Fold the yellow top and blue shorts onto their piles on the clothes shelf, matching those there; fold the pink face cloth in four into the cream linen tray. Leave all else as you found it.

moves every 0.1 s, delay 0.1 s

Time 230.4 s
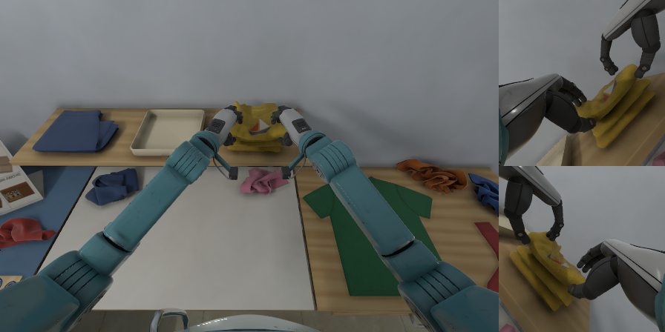C550 R521608374477576561474435571038t515520624i521573625m504573625e576604268 L490608374522575562475566429039t515480624i521426626m504426625e428603272 E500550

hold
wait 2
R501498494 L499498494e494499499
R503495488 L497495488e490500495
R506491483500499499500 L494491482499502500500e484500494
R509488480499497499500e525495495 L490488480498503501500
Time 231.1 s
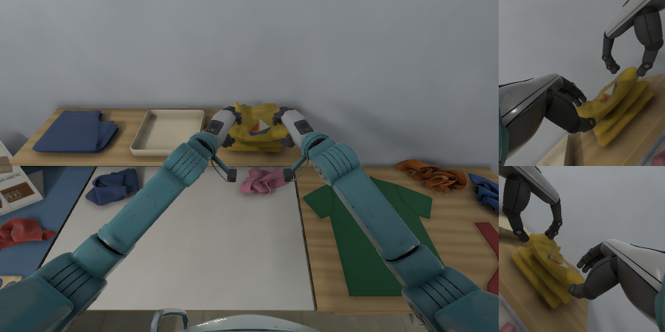C550 R522606371477576561474435571038t515520624i521573625m504573625e577605266 L489606371523575562475566429038t515480624i521426626m504426625e426603271 E500550

R513487480496494498500e536487500 L487487481496506502500
R516486483494492497500e540480504 L484487483495508503500
R519487486494490497500e542475506 L480486485494510503500
R521487487494490497500 L477486487493510503500
R524487489493490497500 L473486489493510503500
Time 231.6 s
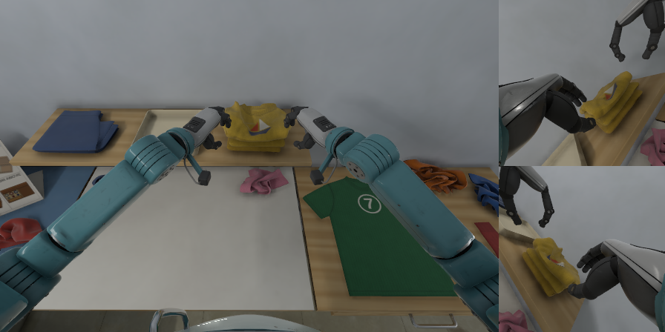C550 R529600362474580554464440572038t515520624i521573625m504573625e595598266 L482600362526580554464560428038t515480624i521426626m504426625e410597271 E500550

R526486491493491497500 L472487491493509503500
R523489495495492498500 L475489495495507503500
R517492498497494498500 L482492498496506502500
R510496500498497499500 L490496500
hold
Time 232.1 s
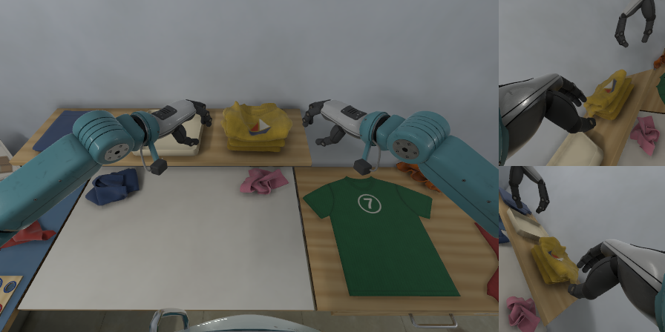C550 R540595358471586542451449570038t515520624i521573625m504573625e612583267 L470595357528586542451551429038t515480624i521426626m504426625e392583273 E500550

L499500500
hold
hold
R494502500501502500500t500494500i500506500m500506500 L506502501501498500500t500506500i500494500m500494500
R487504501501504501500t500489500i500511500m500511500 L513504501502496499500t500511500i500489500m500489500
R481507503502506502500 L521507503503494498500
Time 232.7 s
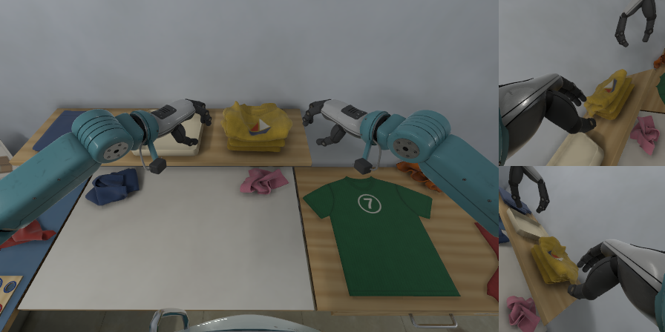C550 R539595358472586542451449571044t515517624i521576625m504577625e612583268 L471595358528586542452551429045t515482624i521423626m504423625e392582273 E500550

R477509506504507502500 L525509505503492498500m500495500
R476511507504509502500 L526511507504491498500
R478511509504509502500 L523511509504491498500
R481512510504509502500 L520512511504492498500
R484513512504508502500 L517512513504492499500
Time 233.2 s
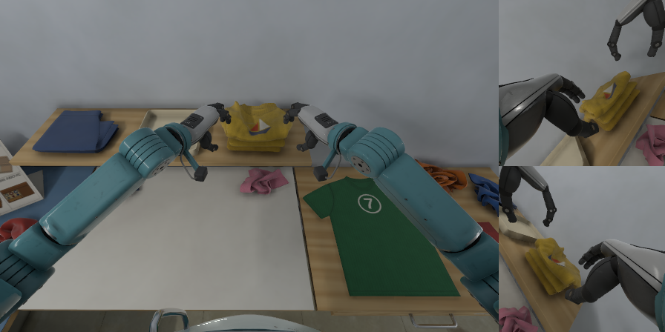C550 R528600362475582551463443574060t515509624i521584625m504584625e597595268 L483600362525582551464557426060t515490624i521416626m504416625e407595273 E500550

R486514515503507501500 L514514515504493499500
R489514518503505501500 L511514517503495499500
R492511516503504501500 L508512516502496499500
R495508512 L505508512502497499500
R498505506 L502505506
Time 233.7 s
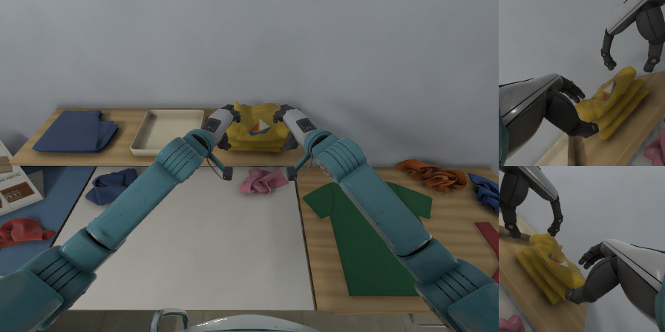C550 R522606370479579557472439574060t515509624i521584625m504584625e582602268 L489606370521579557473561426060t515490624i521416626m504416625e422601273 E500550

hold
L500500500
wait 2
R500501501t500507500i500495500m500495500 L500500501t500493500i500505500m500505500
R499501502 L501501502
R499501502i500495500m500495500 L501501502i500505500m500505500
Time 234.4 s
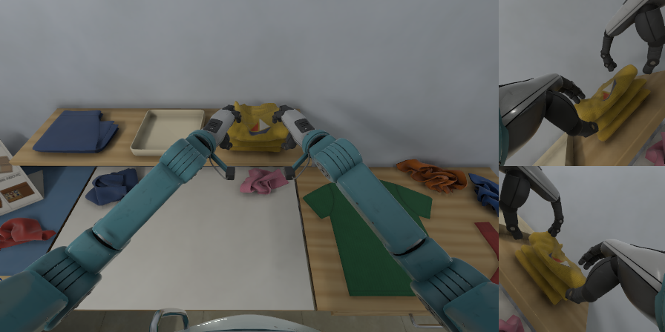C550 R522607371479579558473439574054t515512624i521581625m504582625e581603269 L489607371521579558474562426054t515487624i521418626m504418625e424601273 E500550

R499502502t500504500i500495500m500495500 L501502502t500496500i500505500m500505500
R499502502t500504500i500495500m500495500 L500502502t500497500i500505500m500505500
R499502502i500495500m500495500 L500502502t500497500i500505500m500505500
R499502502t500504500i500495500m500495500 L500501502t500497500i500506500m500505500
R499502502t500504500i500495500m500495500 L501501502t500496500i500506500m500505500
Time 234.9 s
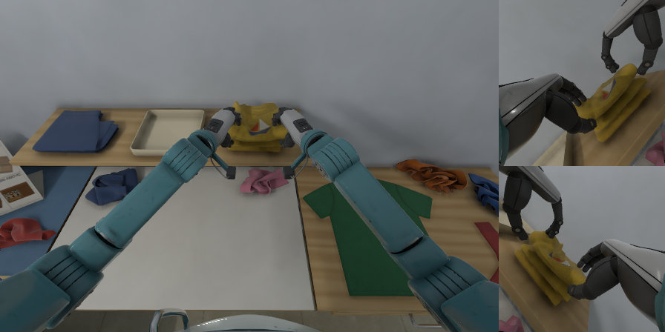C550 R521608372479579558473439574040t515519624i521574625m504574625e580602269 L489608372521579558474562426041t516481624i521426626m504426625e424601274 E500550

R499501502t500504500i500496500m500495500 L501502502i500506500m500505500
R500501502t500504500i500496500m500495500 L501502502t500496500i500506500m500505500
R499502502t500504500i500496500m500495500 L501502502t500496500i500506500m500505500
R499502502t500504500i500496500m500495500 L501501502t499496500i500506500m500505500
R499502502t500504500i500496500m500495500 L501501502t499496500i500506500m500505500
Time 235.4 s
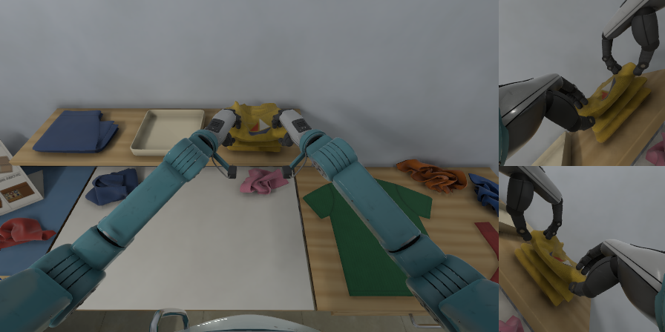C550 R521609373479579558473439574027t515525624i521567625m504566625e579602270 L490609373521579558474562426026t516476624i521436626m504434625e425601274 E500550

R500501503t500504500i500495500m500495500 L501502502t500496500i500506500m500505500
R499501503t500505500i500495500m500495500 L501502502t500495500i500506500m500505500
R499502502t500505500i500495500m500495500 L500502502t500495500i500506500m500505500
R499502502t500505500i500495500m500494500 L500501502t500495500i500507500m500505500
R500502502t500505500i500495500m500494500 L501502502t500495500i500507499m500506500
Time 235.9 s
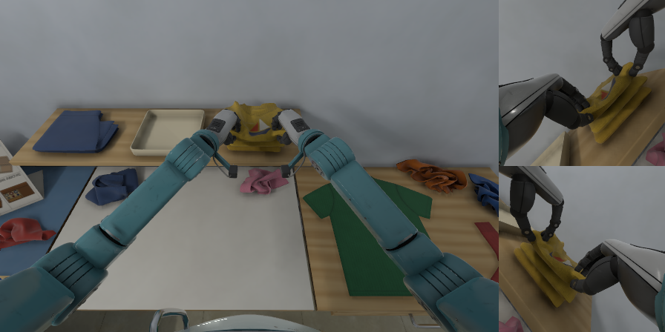C550 R521610374479579558473439574014t515530625i521560625m504559626e579602271 L490610374521579558474562426012t515470624i521444626m504441626e426601275 E500550

R500502502t500506500i500494500m500493499 L501502503t500495500i500508498m500506500
R499503502t500507500i500494500m500493499 L501502503t500494499m500506499
R499503503t500508499i500493499m500492498 Lt500493500m500507499
R499503503t500503499i500492499m500497499 L500502502t500494499m500507499
Ri500492498 Lt500495499i500502499m500502499
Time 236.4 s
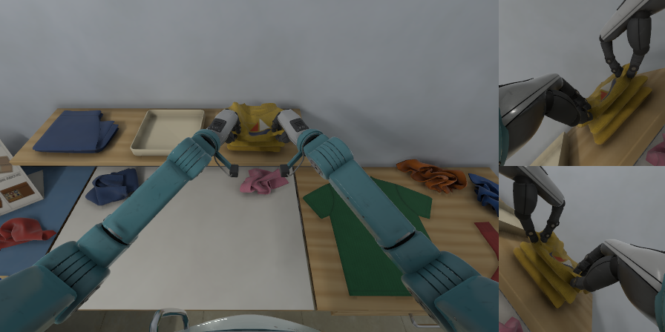C550 R520610375479579558473438574007t516532626i521554626m504555627e578602272 L490610375521579558474562426003t515467625i521450626m504447626e427601275 E500550

Rt500510498i499496499m501495498 L500502502t501487496i499508497m501505497
Rt501518495i498493497m501493497 Lt502480493i498513495m501508496
Rt501525492i498488495m501490496 Lt502476491i498516493m501510495
Rt502526491i499486494m500489495
hold
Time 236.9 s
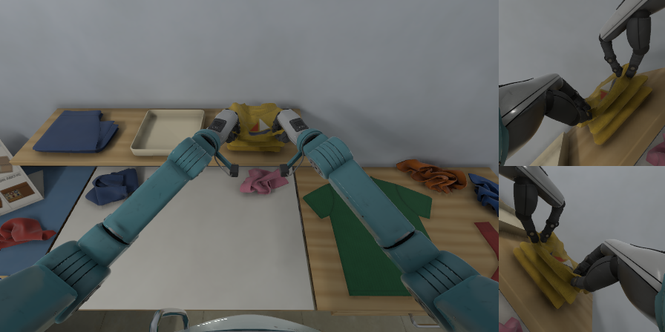C550 R520610376479579558473438574004t516534625i521552626m504554627e578602272 L491610376521579558474562426001t514465625i519450625m504449626e427601276 E500550

Ri498486494
Ri497486494
Rm502489495
Rt502525491
Ri500485494
hold
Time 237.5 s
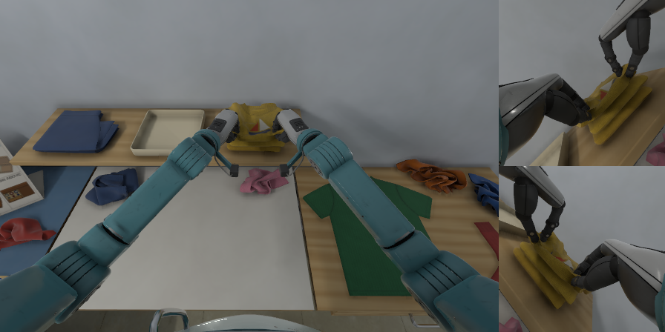C550 R520610376479579558473438574004t515534625i520552626m503554627e578602272 L491610376521579558474562426001t513465625i518450625m505449626e427601276 E500550

hold
hold
hold
R500500502 L499498502
R500496502 L499494502
R500492503 L500490503
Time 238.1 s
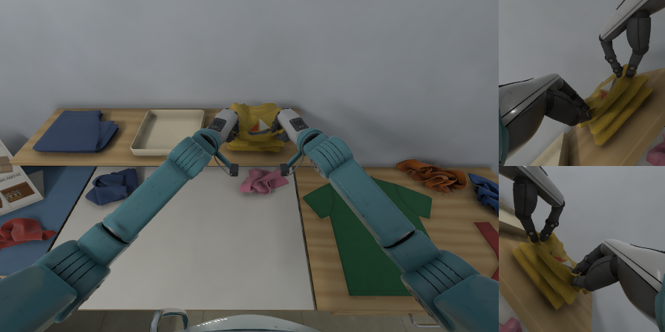C550 R520610376479579558473438574003t516534626i523551626m504554627e578602272 L490610376521579558474562426001t513465625i518450625m505449626e427601276 E500550

R500488504500501500500 L500487504
R501484505 L500484505
R501482505 L500481505
R500482506 L500481506
R500482507 L500482507
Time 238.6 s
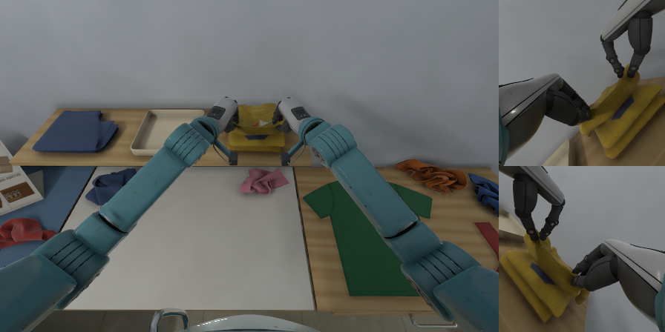C550 R521603378479579558473439574003t516534626i523551626m504554627e578600275 L490602378521579558474562426000t513465625i518450625m505449626e426598279 E500550

R500482507 L500483507e496489512
R500482507 L500482507e497488513
R500483508 L500483508e499489512
R500484509 L500484509e502490511
R500485509 L500485509e502490510
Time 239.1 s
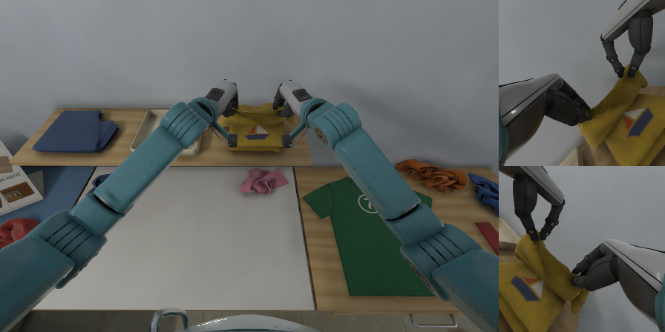C550 R521593382479579558473439574003t516534626i523551626m504554627e578595281 L490593382521579558474562426000t513465625i518450625m505449626e425593285 E500550

R500486508 L500485508e502491509
R500489506 L500489506e502493507
R500492504 L500492504
R500496502 L500496502
hold
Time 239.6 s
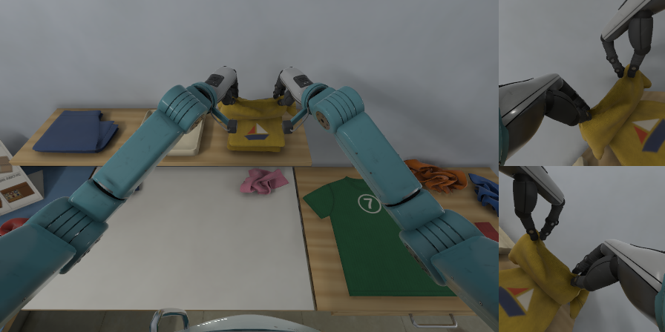C550 R521588385479579558473439574003t516534626i523551626m504554627e577592285 L490587385521579558474562426000t513465625i518450625m505449626e426589289 E500550

L500500500
hold
hold
hold
hold
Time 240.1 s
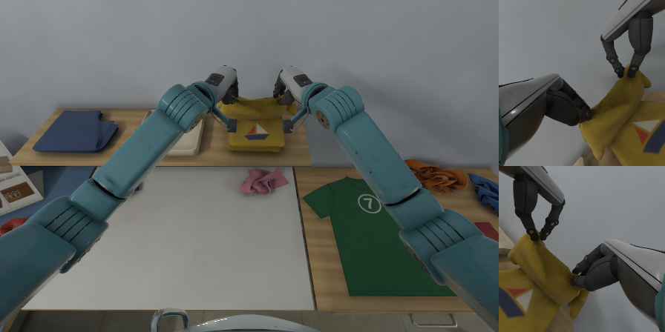C550 R520588385479579558473439574003t516534626i523551626m504554627e577591285 L490587385521579558474562426000t513465625i518450625m505449626e426588289 E500550

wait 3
R500494501 L500494501
R500487502 L500487501500500501500
R500479502 L500480502
R500475502 L500476502
R500471502 L500471501
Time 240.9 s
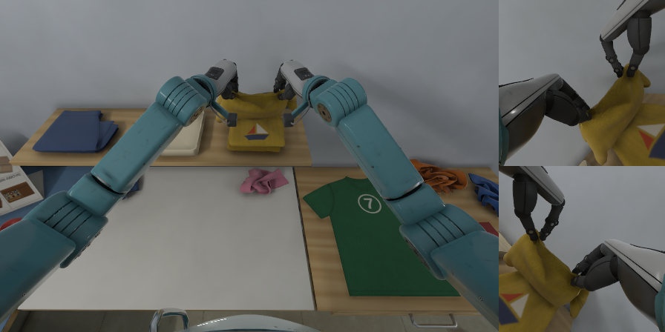C550 R520583386479579558473439574003t516534626i523551626m504554627e577589287 L490583386520579558473561426000t513465625i518450625m505449626e426586291 E500550

R500470500 L500470500
R500470498500499500500 L500470498
R500471495e504486509 L500471494
R500473487e506490506 L500474486
R500477478 L500478478
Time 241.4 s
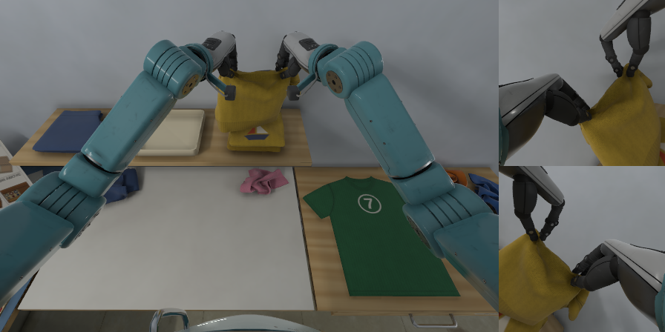C550 R520569386479579558473439574003t516534626i523551626m504554627e578583292 L490569385520579558473561426000t513465625i518450625m505449626e427580296 E500550

R500485473 L500485473
R500493472 L500492472
R500498472 L500498473
R501499474 L500500475
R501499479 L500500479e493504495
